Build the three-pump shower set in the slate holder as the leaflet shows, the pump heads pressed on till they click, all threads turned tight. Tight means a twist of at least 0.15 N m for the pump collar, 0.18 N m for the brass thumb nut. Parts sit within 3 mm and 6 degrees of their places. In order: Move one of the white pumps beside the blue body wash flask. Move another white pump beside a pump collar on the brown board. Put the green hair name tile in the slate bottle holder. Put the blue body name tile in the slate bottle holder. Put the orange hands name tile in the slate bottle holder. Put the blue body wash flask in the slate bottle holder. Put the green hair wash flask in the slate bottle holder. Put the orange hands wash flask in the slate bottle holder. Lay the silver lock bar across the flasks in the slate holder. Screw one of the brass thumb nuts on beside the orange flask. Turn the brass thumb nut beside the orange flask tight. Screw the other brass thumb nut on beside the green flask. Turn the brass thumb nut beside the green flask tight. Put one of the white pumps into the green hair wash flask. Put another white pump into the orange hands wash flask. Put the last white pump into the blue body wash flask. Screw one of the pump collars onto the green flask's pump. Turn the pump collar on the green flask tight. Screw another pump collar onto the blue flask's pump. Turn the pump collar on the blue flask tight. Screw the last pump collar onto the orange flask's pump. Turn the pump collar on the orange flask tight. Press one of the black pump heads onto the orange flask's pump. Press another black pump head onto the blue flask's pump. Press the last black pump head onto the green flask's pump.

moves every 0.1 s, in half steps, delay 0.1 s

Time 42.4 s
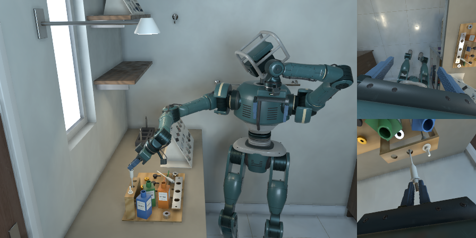C520 R446666551430571503493497400012e491628624 L599610552500600500406500534110e671567563

R500532500
R500540500
R500536500
R500522500
R500510500
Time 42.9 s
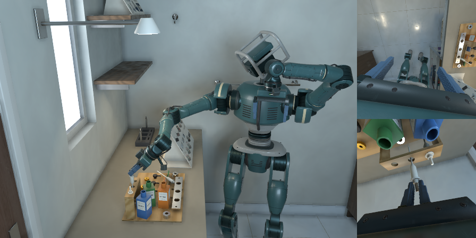C520 R446674551430571503493497400012e492631624 L599610552500600500406500534110e671567563

hold
hold
R502506500
R502514500
R502522500
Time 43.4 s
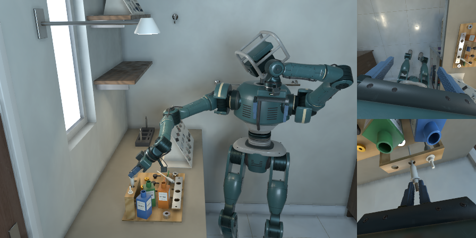C520 R446676551430571503493496400012e492631624 L599610552500600500406500534110e671567563

R500528500
R500532500
R500532500
R500530500
R502528498
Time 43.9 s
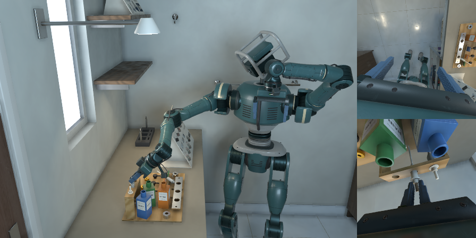C520 R446684551430571503493497400012e493634623 L599610552500600500406500534110e671567563

R502522500
R500514500
hold
hold
hold
R500502500500500500512
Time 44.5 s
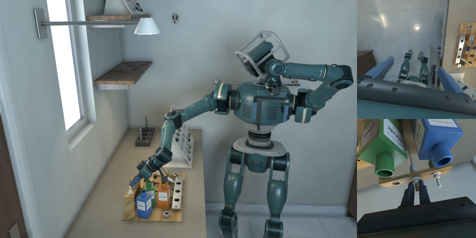C520 R446688551430571503493496400012e494636623 L599610552500600500406500534110e671567563

hold
hold
hold
R502496500
R506488499
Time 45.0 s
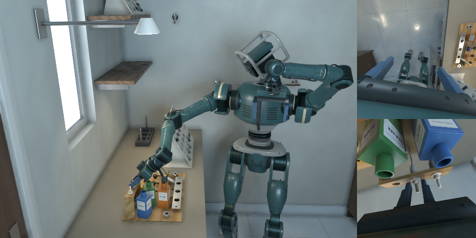C520 R446688551430571503493496400024e494636623 L599610552500600500406500534110e671567563

R513476507498504502500
R522466519496510501500
R534464542487524501500
R542468571477540501500
R547478592470552497493e471490559
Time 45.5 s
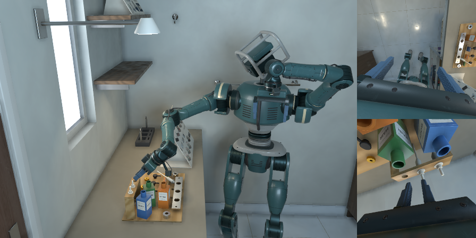C520 R453681557429571507480489403024e491634627 L599610552500600500406500534110e671567563

R550486607466560495500e471486567
R555496614463564492500
R557508613462564488500
R556524608463560484500
R555540604461556481500
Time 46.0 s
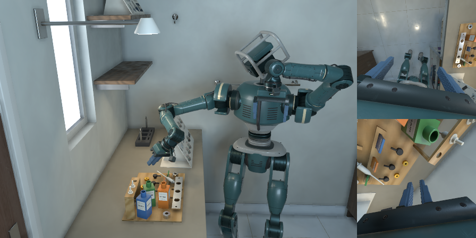C520 R467679585442580517433465435017e484632647 L599610552500600500406500534110e671567563

R554556600462554477500
R555568596463550473500
R554574592463546471500
R553572587468544470500
R544558571473536472500
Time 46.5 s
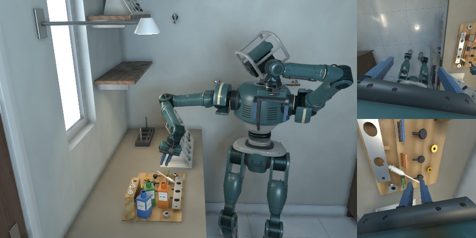C520 R481695611468594508406469485017e483626674 L599610552500600500406500534110e671568563

R532538548482524480500
R518522529490514488500
hold
R502502502498502498500
hold
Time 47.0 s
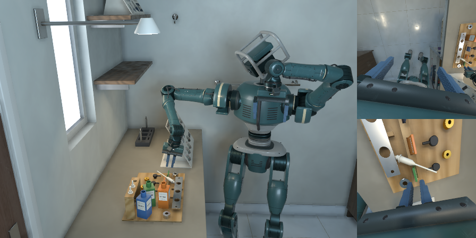C520 R487703620481598501402481504017e485616686 L599610552500600500406500534110e671567563

hold
R498508500
R496518499
R496530501
R494538501
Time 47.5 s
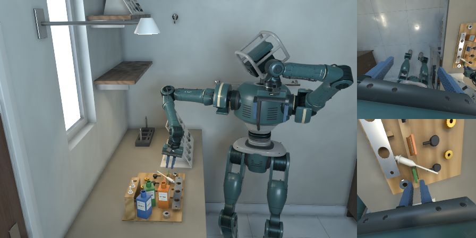C520 R487705620481598501402481504017e485617685 L599610552500600500406500534110e671567563

R492538500500502500500
R494534501
R496524499
R498514500500500500483
hold
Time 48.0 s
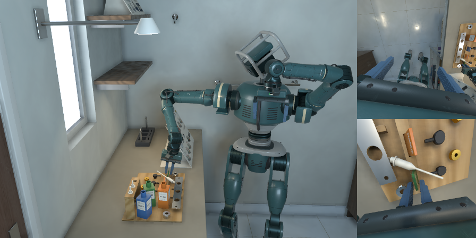C520 R485714620481598501402481505017e484621683 L599610552500600500406500534110e671567563

hold
hold
hold
R502496500
R502492500500500500500
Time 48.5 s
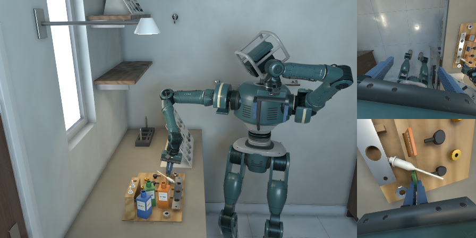C520 R485714620481598501402481505005e484621682 L599610552500600500406500534110e671567563

R504486501
R506478501
R507458504
R505434507
R500406510500500498500
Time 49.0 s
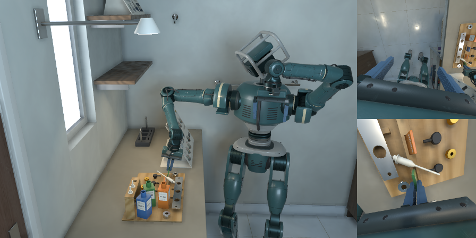C520 R486707621481598501402481505005e485618684 L599610552500600500406500534110e671567563

R495384513
R495374515500500498500
R495372515
R492372517500500498500e527474543
R494372517501500496500
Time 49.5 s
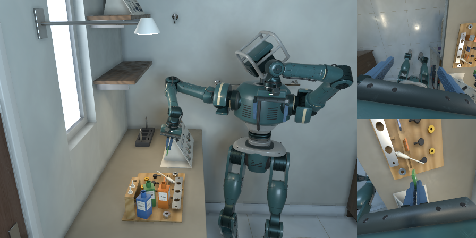C520 R486675625482598500402482505005e490605696 L599610552500600500406500534110e671567563

R495372515
R494374517
R490386528501500496500
R484406544
R474438570501500494500e552466554
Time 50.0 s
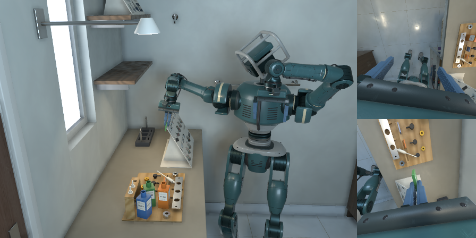C520 R484643631485599500401485505005e496601704 L599610552500600500406500534110e671567563

R467468595501500494500e574464572
R463488613499502494500e584482576
R462498619499502494500e579502568
R460510618499500494500
R461522612501500494500
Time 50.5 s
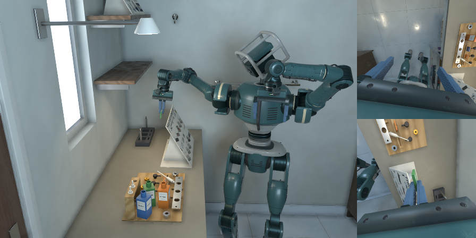C520 R475637658491600499401491505005e514596721 L599610552500600500406500534110e671568563

R465544605501502494500e546528535
R469566596e535540528
R469582587501500496500e530536523
R471588586501500496500e523528515
R471588586501500496500e518528512
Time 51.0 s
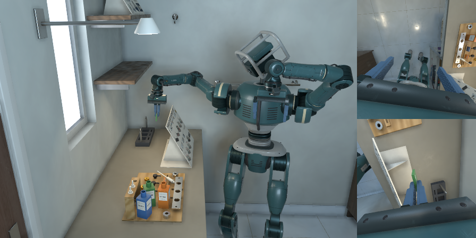C520 R466653685496600498400496506005e527604730 L599610552500600500406500534110e671567563

R471588584501500496500e512524509
R472588582501500496500e502512502
R475580576501500496500e498518502
R481560557
R486540536500500500500
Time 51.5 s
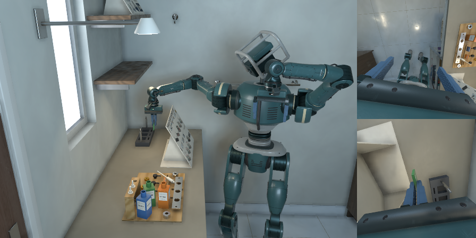C520 R459676706500600498400500506005e529610732 L599610552500600500406500534110e671567563

R492518517
hold
hold
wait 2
B496499500
B485495501
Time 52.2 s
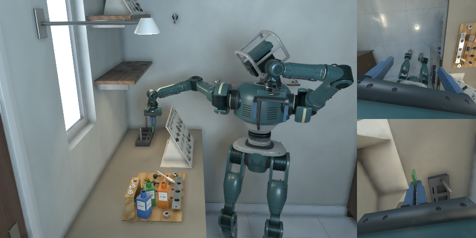C520 R458679709500600498400500506005e528612732 L599610552500600500406500534110e672567563

B471489503
B458484504
B451481504
B450481505
B455482505
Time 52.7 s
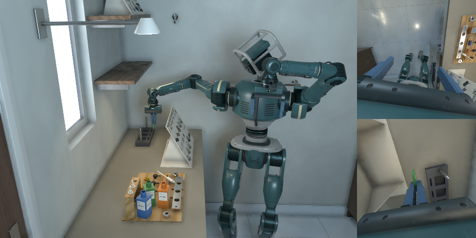C520 R457679725500600498400500505005e527612749 L599610570500600500406500533110e672567581

B464486503
B478492502
hold
hold
hold
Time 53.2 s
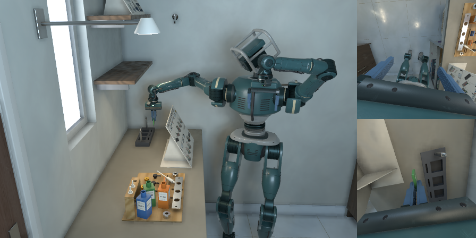C520 R456680742500600498400500504005e526612765 L600609588500600500405501532110e673567600

hold
hold
hold
hold
hold
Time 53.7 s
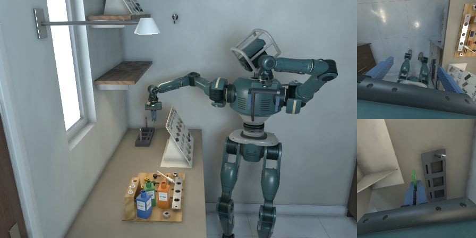C520 R456679740500600498400500504005e526612765 L600610586500600500405500532110e673567599

hold
R490498506
R476494513
R460488519
R451486525502502499500
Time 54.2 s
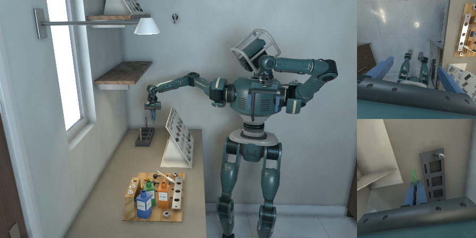C520 R453679742500600498400500504005e524612764 L600610586500600500405500532110e673567599

R458488523
R470492515
R486496509
R495498503
hold
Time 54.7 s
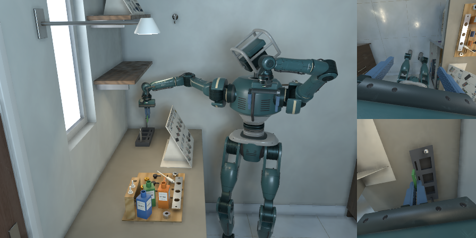C520 R444676747501600499400501505005e517612760 L600610586500600500405500532110e673567599

hold
R500516500
R500536502e496518499
R500566502e496532499
R500590500502500500500e493538496 Le500498500
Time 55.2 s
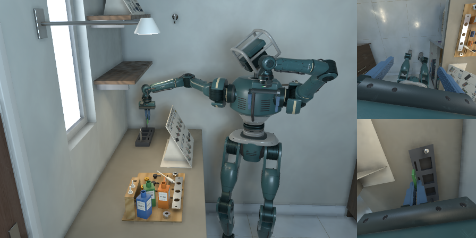C520 R444681747500600499400500505005e516613760 L600610586500600500405500532110e673567599

R500600500e486538490
R498596500e484538488
R500574500e492534492
R500548500e497524495
R500520500e500510498
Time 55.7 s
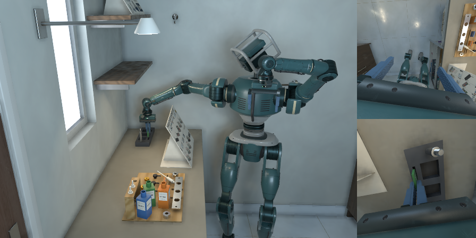C520 R444705747500600500400500505005e513623758 L600610586500600500405500532110e673567599

R500506500
hold
hold
hold
Re495480497
Re489464493
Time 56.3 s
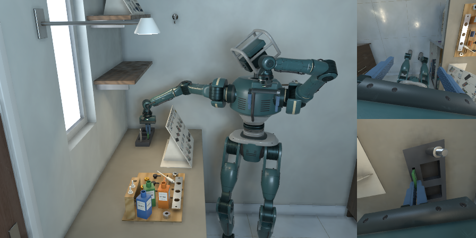C520 R444707747500600500400500505005e513625757 L600610586500600500405500532110e672567599

R500500500e485462492 Le500502500
Re489472493
hold
R500500500
hold
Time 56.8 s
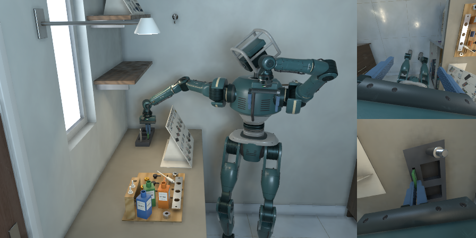C520 R444706747500600500400500505005e510618756 L600610586500600500405500532110e673567599

R500500500
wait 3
R500502500
R500506500
R500510498498500501500
R500512498
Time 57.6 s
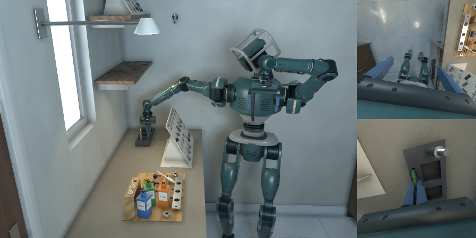C520 R444707747500600500400500505005e510618756 L600610586500600500405500532110e673567599

R502514500
R500512500
R500514500
hold
hold
R500512500
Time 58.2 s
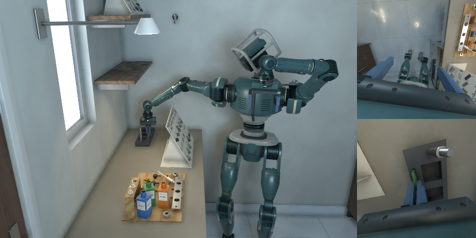C520 R444708747499600500400499505005e510619755 L600610586500600500405500532110e673567599

R500508500
R500504500
R500498500
R500494500
R500492500
hold
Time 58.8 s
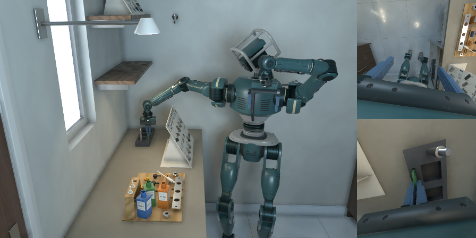C520 R444708747500600499400500505005e510618756 L600610586500600500405500532110e673567599

hold
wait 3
R500504500
R500508500
R500510500
R500512500
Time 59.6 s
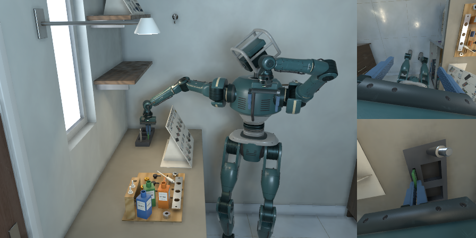C520 R444708747500600499400500505005e510618756 L600610586500600500405500532110e673567599

R500512500
R500514500
R500514500500500498500
hold
hold
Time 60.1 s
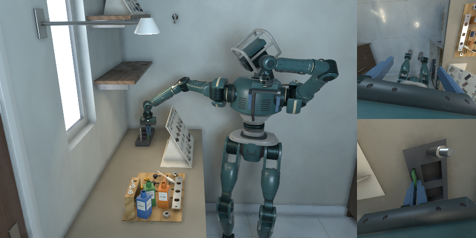C520 R444708747500600500400500505005e510618755 L600610586500600500405500532110e673567599

R500512500
R500508500
R500504500
R500498500
R500494500
R500492500
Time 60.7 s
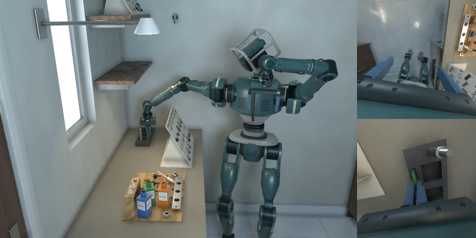C520 R444708747500600500400500505005e510618755 L600610586500600500405500532110e673567599

hold
hold
hold
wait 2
R500504502
R500508502
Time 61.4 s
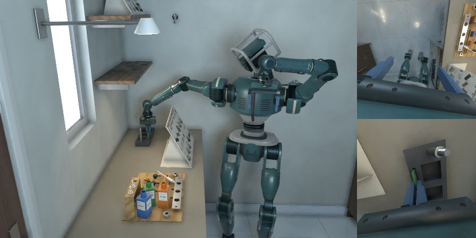C520 R444707747500600500400500505005e510617755 L600610586500600500405500532110e673567599

R500510500500498500500
R500512500
R500512500
R500514500
hold
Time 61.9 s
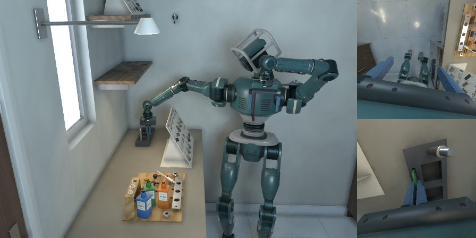C520 R444708747500600500400500504005e509618755 L600610586500600500405500532110e673567599

hold
R500512500
R500508500
R500504500
R500498500
R500494500
R500492500
